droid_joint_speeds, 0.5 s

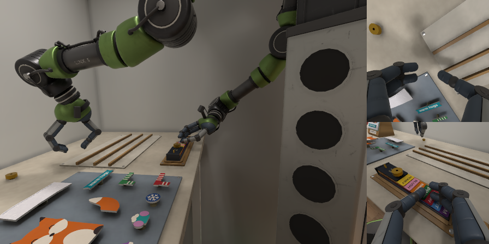R joints -15 -3 58 62 -86 -27, 338 62 33, 24 88 -42, 97 -19 17, 6, tips 0 -13 146, 12 11 147, -12 11 146. L joints 42 0 83 31 -100 55, 381 427 56, 6 10 -99, 14 -99 -9, 34, tips 0 26 129, 12 -25 130, -12 -26 130. Torso joints 841. Base. Camera -231 466 218, 80 -57 -17, -58 -81 -3

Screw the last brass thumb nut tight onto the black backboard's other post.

[0.00, 0.00, 0.00, 0.00, 0.00, 0.00, 0.95, 0.000, 0.000, 0.000, 0.000, 0.000, 0.000, 0.000, 0.000, 0.000, 0.21, 0.36, -0.48, 0.14, 0.83, 1.05, 0.72, 0.000, 0.000, 0.000, 0.000, 0.000, 0.000, 0.000, 0.000, 0.000, 0.000, 0.000, 0.000, 0.000]
